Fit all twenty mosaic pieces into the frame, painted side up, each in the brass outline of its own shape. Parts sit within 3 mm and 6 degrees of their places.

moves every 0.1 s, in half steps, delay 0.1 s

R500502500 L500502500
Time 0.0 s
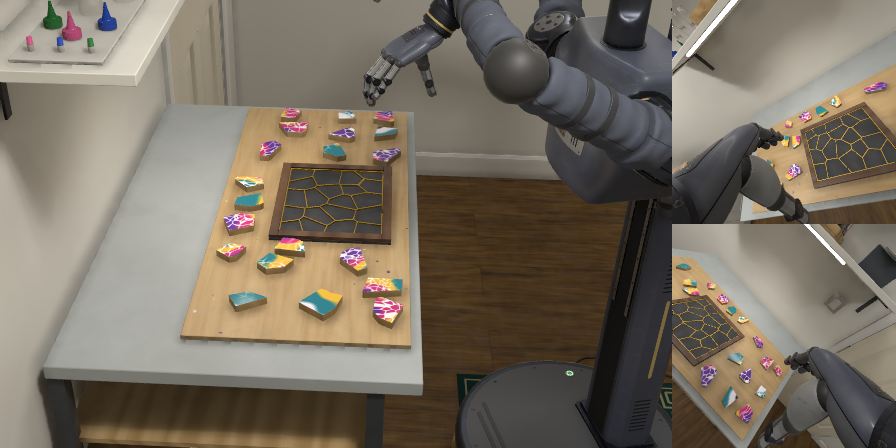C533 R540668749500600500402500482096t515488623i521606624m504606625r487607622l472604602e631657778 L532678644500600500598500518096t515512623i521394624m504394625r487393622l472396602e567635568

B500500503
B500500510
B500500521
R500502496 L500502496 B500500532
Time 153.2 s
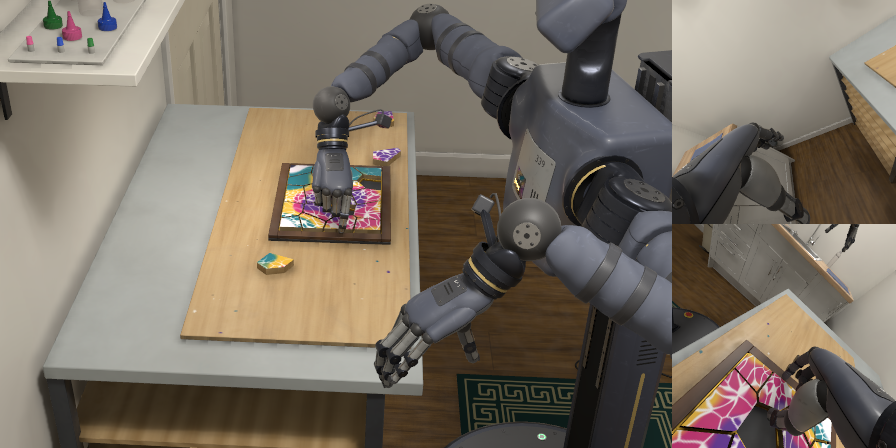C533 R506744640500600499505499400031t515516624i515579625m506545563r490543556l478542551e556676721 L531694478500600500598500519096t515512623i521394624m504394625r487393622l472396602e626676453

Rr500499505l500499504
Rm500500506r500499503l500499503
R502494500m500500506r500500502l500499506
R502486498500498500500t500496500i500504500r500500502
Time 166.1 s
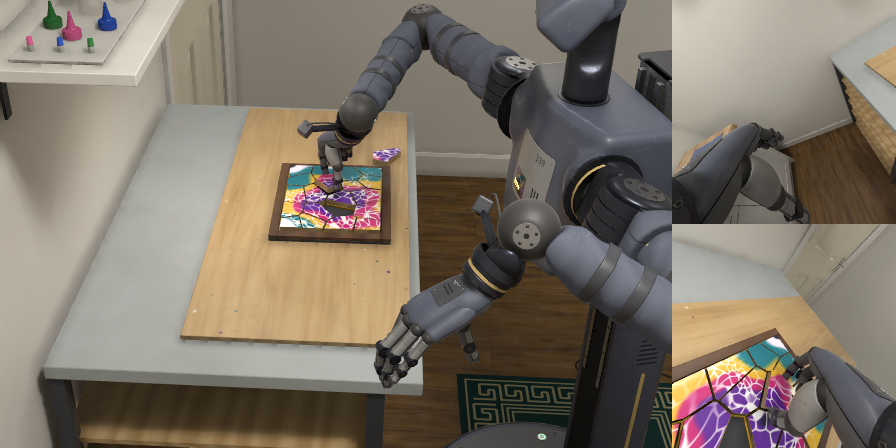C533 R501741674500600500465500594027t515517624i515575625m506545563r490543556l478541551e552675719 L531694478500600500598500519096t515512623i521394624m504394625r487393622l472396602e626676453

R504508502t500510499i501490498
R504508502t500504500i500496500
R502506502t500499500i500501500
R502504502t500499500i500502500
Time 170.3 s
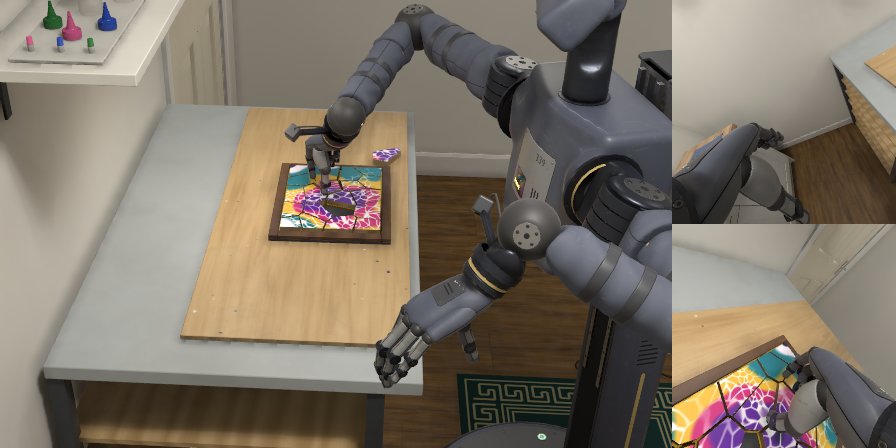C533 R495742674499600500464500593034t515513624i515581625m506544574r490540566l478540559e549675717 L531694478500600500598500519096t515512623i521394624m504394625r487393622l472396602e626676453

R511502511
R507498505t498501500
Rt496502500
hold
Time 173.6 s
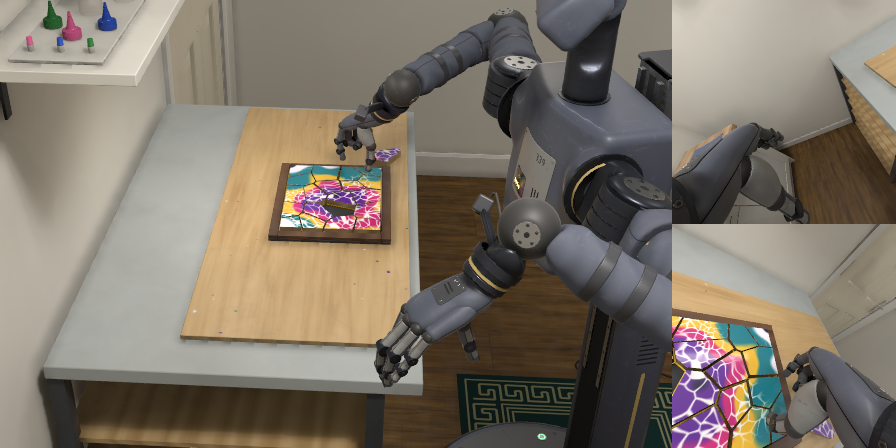C533 R516739693500600499423501564037t515511624i515583625m506544574r490540566l478540559e603679726 L531694478500600500598500519096t515512623i521394624m504394625r487393622l472396602e626676453

R565514582500452500500e596456456
R547518561500464500500
R528518541500476502500
R514514521500488502500
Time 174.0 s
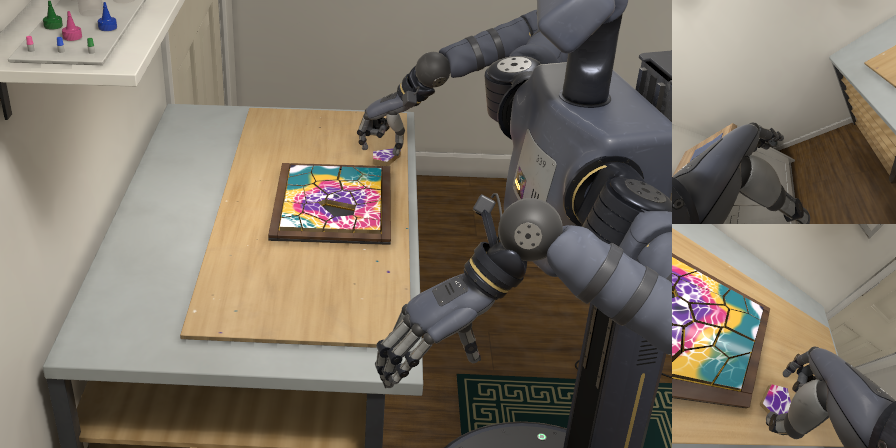C533 R529741710501600500406501534037t515511624i515583625m506544574r490540566l478540559e630668715 L531694478500600500598500519096t515512623i521394624m504394625r487393622l472396602e626676453

hold
hold
R502508500
R502516500498500498500t500505500i500496500
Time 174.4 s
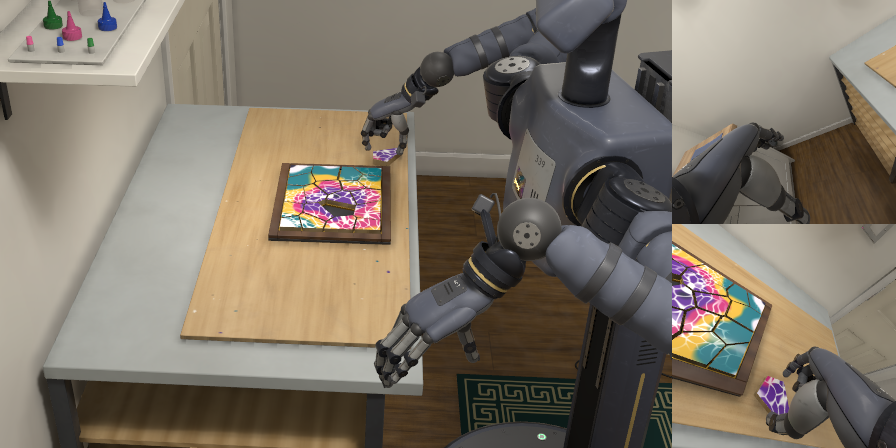C533 R531743713500600501404500529037t515511624i515583625m506544574r490540566l478540559e632666713 L531694478500600500598500519096t515512623i521394624m504394625r487393622l472396602e626676453

R502520500t500506500i500495500
R502518500i500495500
Rt500504500i500495500
Rt500503500i500495500
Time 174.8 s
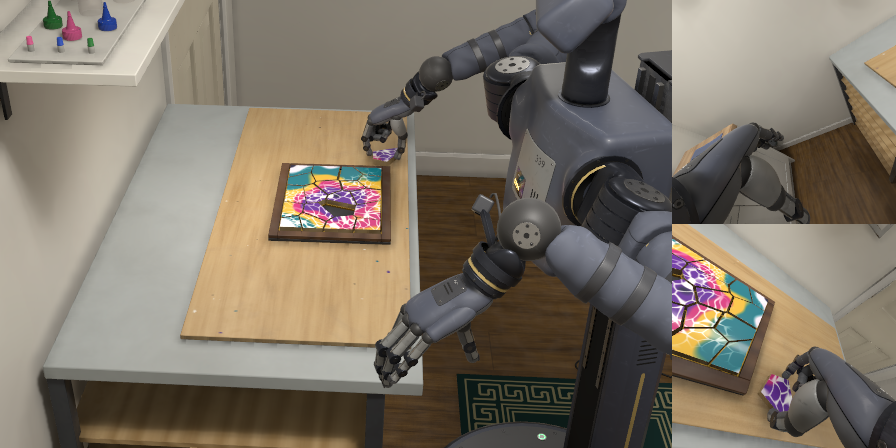C533 R531746712501600499404501529030t515516624i515578625m506544574r490540566l478540559e630667714 L531694478500600500598500519096t515512623i521394624m504394625r487393622l472396602e626676453

Rt500501500i500498500
R502500502t501506499i501494499m500500499r500500499l501500499
R502486502t501510499i501490499m500500497r500500497l501500497
R502472500500498500500t501511499
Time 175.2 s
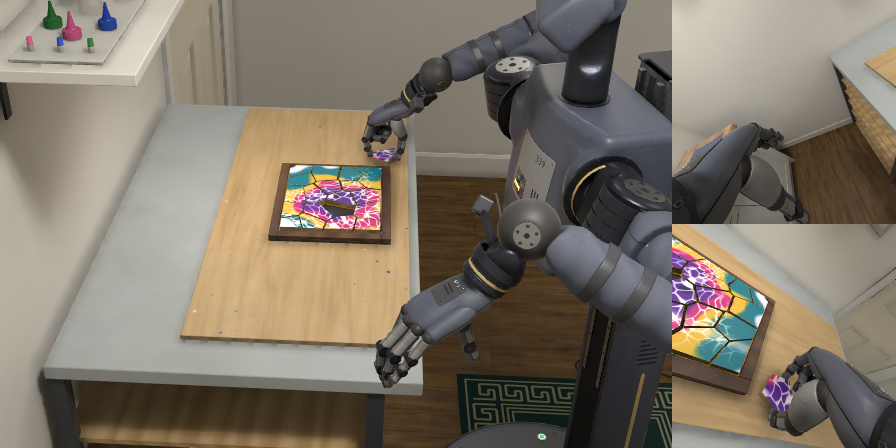C533 R531746712501600500404501529028t515516624i515576625m506544574r490540566l479540559e630667715 L531694478500600500598500519096t515512623i521394624m504394625r487393622l472396602e626676453

R499466488500488500500t501512498i501488498m500500497r500500497
R491466471500474500500t501513498m500500497r500500497l500500498
R480476444500452500500m500500497l500500498e452476521
R471486421500432500500i501488498m500500497r500500497l500501498e435482531
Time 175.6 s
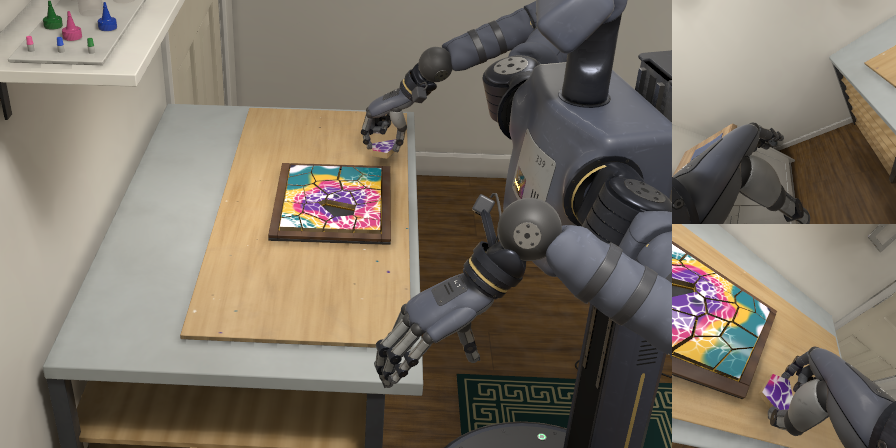C533 R529740709501600500402501520027t515518624i515575625m506544570r490540562l479540556e630661714 L531694478500600500598500519096t515512623i521394624m504394625r487393622l472396602e626676453

R464496405498418500500e418498541
R459500398498410500500m500500497r500501497l500501498e398522547
R458502392498404502500e386546548
R458502390498404502500m500500497r500501498l500501498e370558544
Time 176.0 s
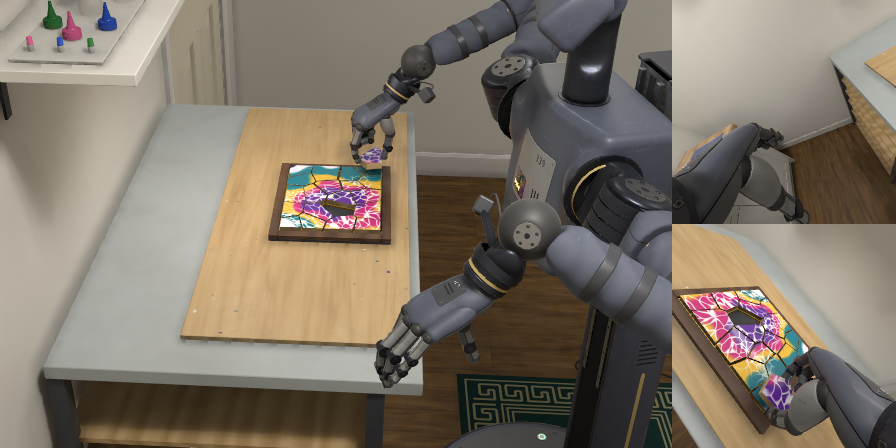C533 R521738690501600500407501464027t515518624i515575625m506544567r490540559l478541553e617660720 L531694478500600500598500519096t515512623i521394624m504394625r487393622l472396602e626676453

R458502392500404502500
R459504394500406500500
R461508402500414500500m500501499r500501499l500500499
R469512415498428500500
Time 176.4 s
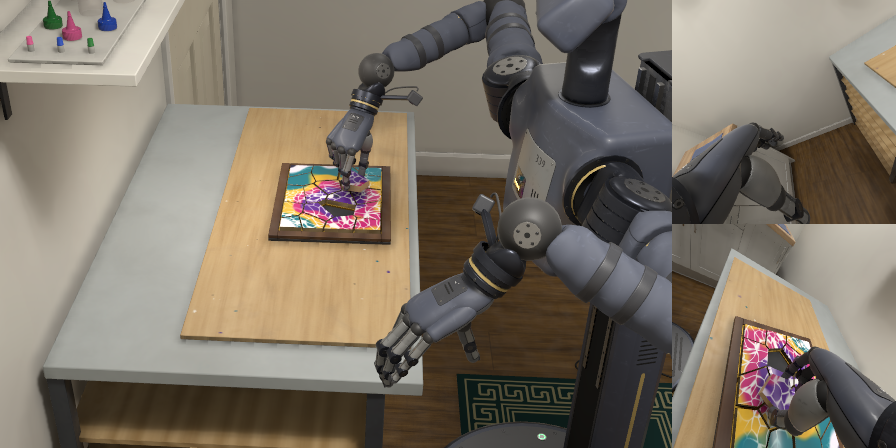C533 R512738667501600500453501412027t515518624i515575625m506544564r490541557l478542552e590671727 L531694478500600500598500519096t515512623i521394624m504394625r487393622l472396602e626676453

R480512440498448502500
R488512463500468502500r499501499
R496508484500486500500
hold
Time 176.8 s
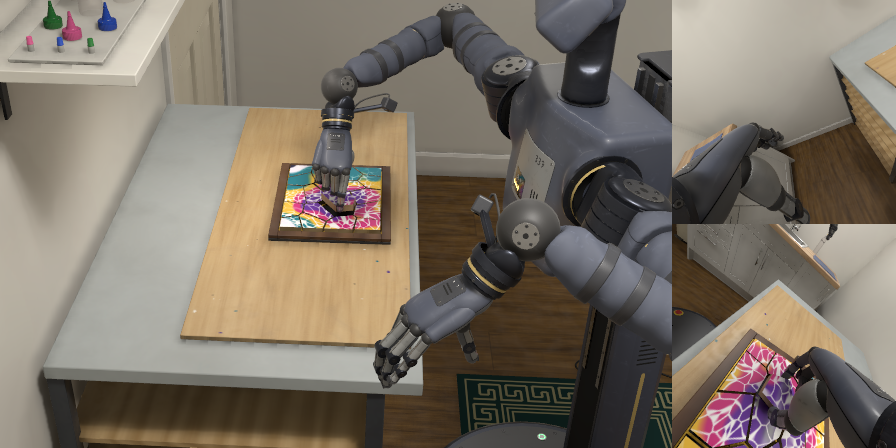C533 R506740653500600500493500400027t515518624i515575625m506545563r490542556l478542551e569677725 L531694478500600500598500519096t515512623i521394624m504394625r487393622l472396602e626676453

hold
hold
hold
R504502500500502502500
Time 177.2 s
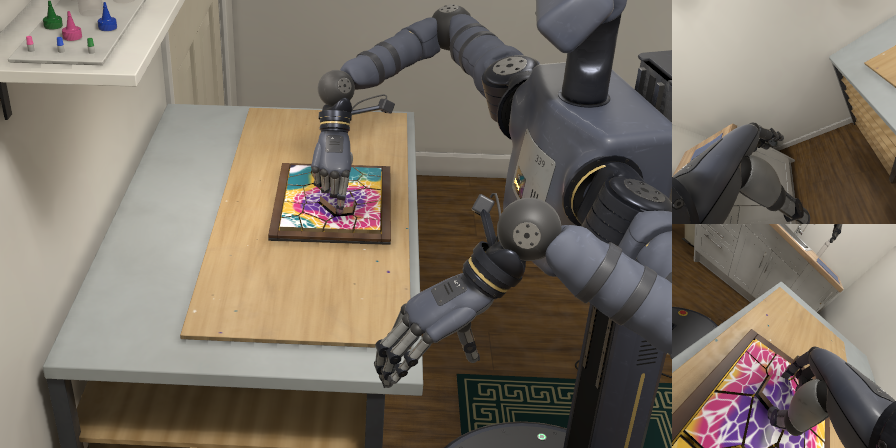C533 R506741652500600500494500400027t515518624i515575625m506545563r490542556l478542551e568678725 L531694478500600500598500519096t515512623i521394624m504394625r487393622l472396602e626676453

R506504499500504502500
R504506502
R502508502t500509499i501491499r500501500
R502508502t500503500i500497500r500501500
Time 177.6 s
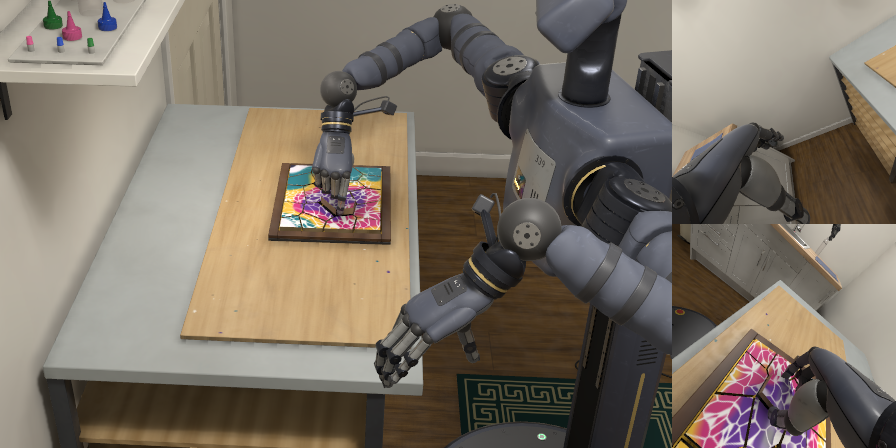C533 R506741652500600500492500400027t515518624i515575625m506545563r490542556l478542551e568677725 L531694478500600500598500519096t515512623i521394624m504394625r487393622l472396602e626676453

R502508502t500499500i500501500r500499500
Rt500498500i500502500r500499500
Rt500497500i500503500
Rt500497500i500503500
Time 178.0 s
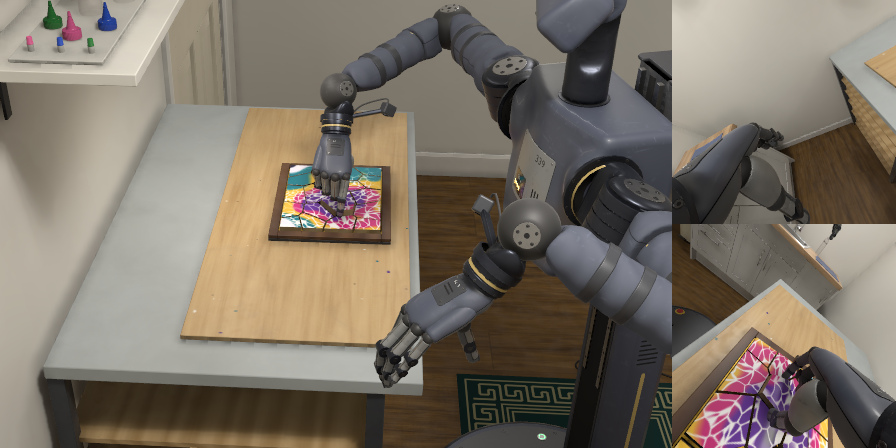C533 R506742652500600500492500400030t515516624i515577625m506545563r490542556l478542551e568678725 L531694478500600500598500519096t515512623i521394624m504394625r487393622l472396602e626676453

Rt500498500i500503500
Ri500503500
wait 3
R504492500
R504480500t500496500i500505500m500500502r500500501l500499501
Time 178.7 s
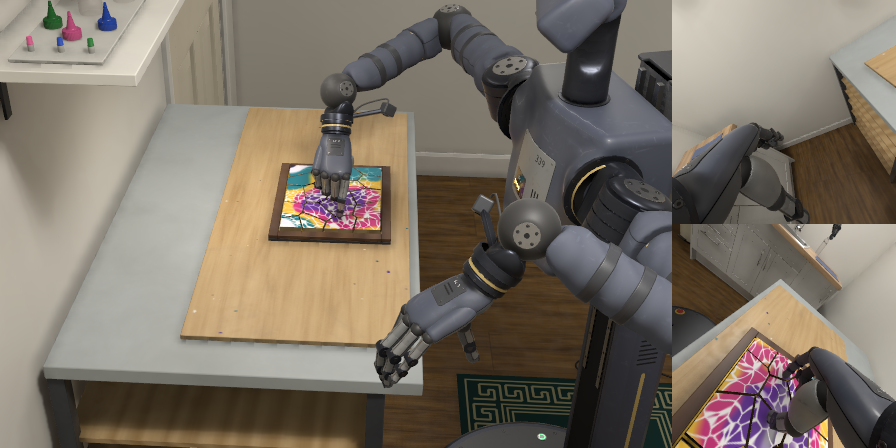C533 R506742652500600500492500400034t515514624i515580625m506545563r490542556l478542551e568678725 L531694478500600500598500519096t515512623i521394624m504394625r487393622l472396602e626676453

R506464499t500492500i500508500m500499505r500498503
R512448499i500506500m500500506r500499506l501498505
R520436498m500500506l501499504
R526430499m500500506r500500503l501498504
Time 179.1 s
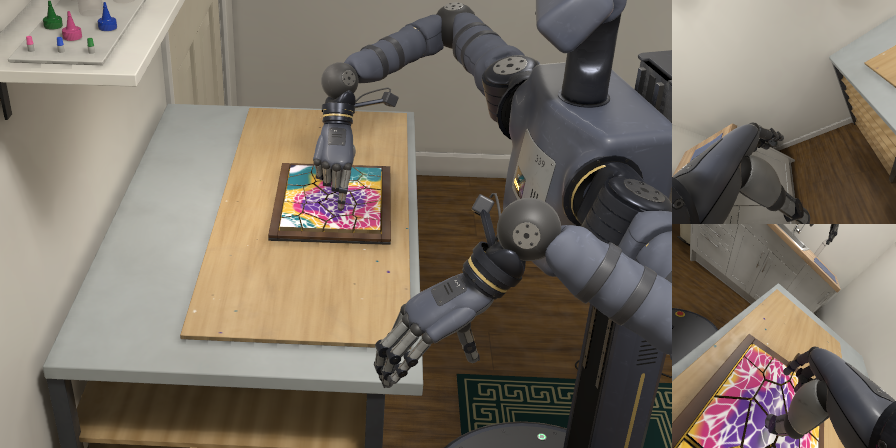C533 R507735652500600500492500400043t515507624i515587625m506544568r490540559l478540553e570677725 L531694478500600500598500519096t515512623i521394624m504394625r487393622l472396602e626676453

R536428498m500499505r500500502l501499503
R542430498r500500502
R546436497r500500502
R544444497r500500502l500500502
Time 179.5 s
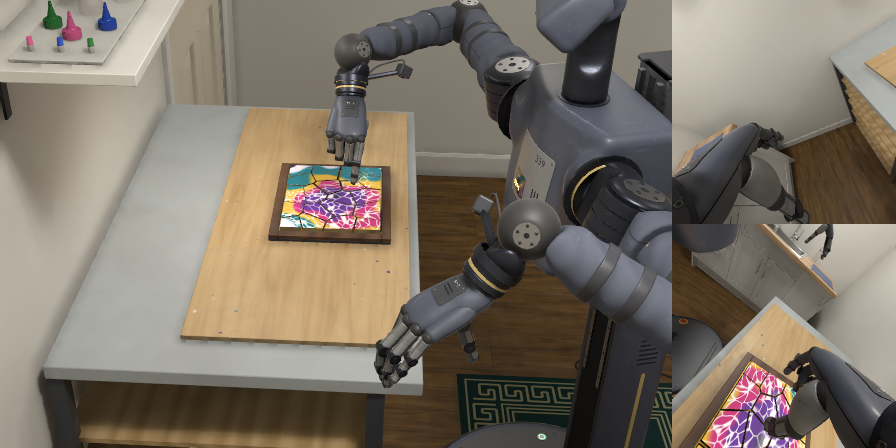C533 R514719651499600500492500400045t515505624i515588625m506544574r490540563l479538557e576675726 L531694478500600500598500519096t515512623i521394624m504394625r487393622l472396602e626676453

R534462498r500500502
R522478498
R512492501l500501501
R504498502
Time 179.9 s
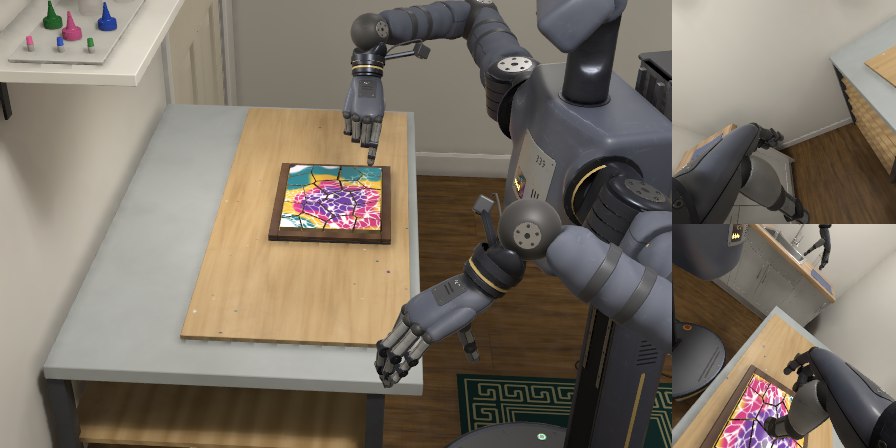C533 R521710651499600500492500400045t515505624i515588625m506543574r490540566l479538559e581674727 L531694478500600500598500519096t515512623i521394624m504394625r487393622l472396602e626676453

hold
hold
hold
hold
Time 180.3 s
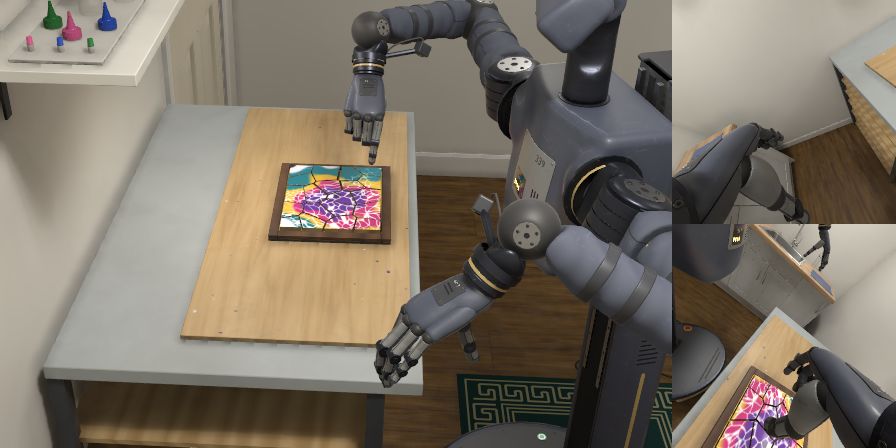C533 R521710651500600500492500400045t515505624i515588625m506543574r490541566l478539560e581674727 L531694478500600500598500519096t515512623i521394624m504394625r487393622l472396602e626676453

hold
hold
hold
hold
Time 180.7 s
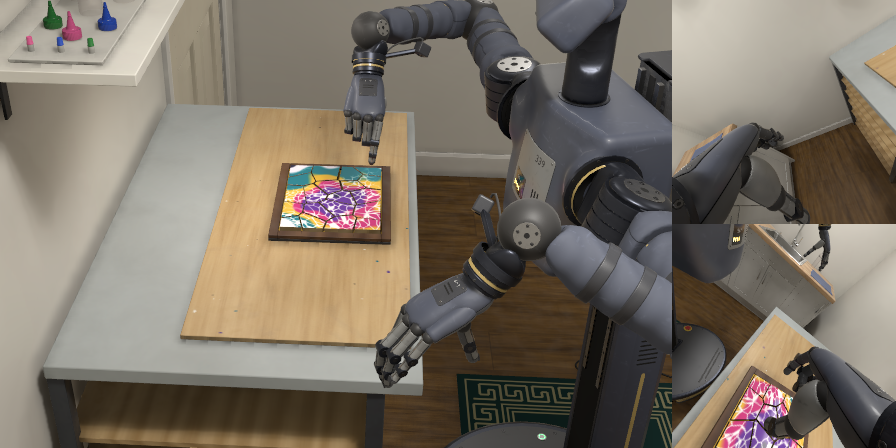C533 R521710651500600500492500400045t515505624i515588625m506543574r490541566l478539560e581674727 L531694478500600500598500519096t515512623i521394624m504394625r487393622l472396602e626676453

hold
hold
hold
hold
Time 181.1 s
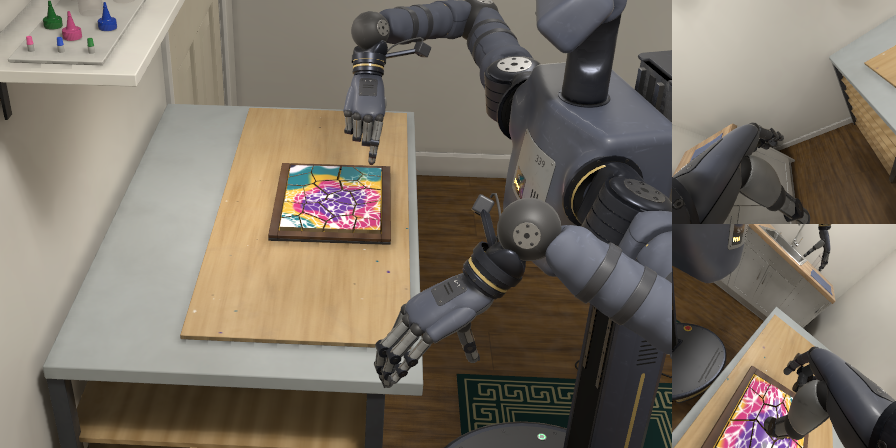C533 R521710651500600500492500400045t515505624i515588625m506543574r490541566l478539560e581674727 L531694478500600500598500519096t515512623i521394624m504394625r487393622l472396602e626676453

done
